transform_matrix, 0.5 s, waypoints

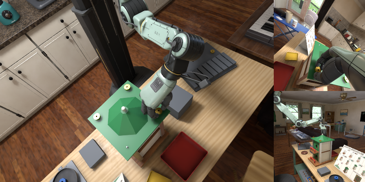R 601 -368 341, 0 -1 -100, -39 -92 1, 18, tips 20 37 149, 31 75 150, 8 74 150, -13 51 68. Base. Camera 770 -559 915, -43 31 -85, 78 60 -18
matrix: 0.922 -0.387 0.001 0.601 -0.387 -0.922 -0.006 -0.368 0.004 0.005 -1.000 0.341; gripper: 0.018; thumb: 0.020 0.037 0.149; index: 0.031 0.075 0.150; middle: 0.008 0.074 0.150; ring: -0.013 0.051 0.068
base: 0.000 0.000 0.000

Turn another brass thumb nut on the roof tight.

matrix: 0.720 -0.694 -0.008 0.600 -0.694 -0.720 -0.005 -0.368 -0.002 0.009 -1.000 0.342; gripper: 0.003; thumb: 0.022 0.054 0.144; index: 0.030 0.066 0.148; middle: 0.007 0.066 0.147
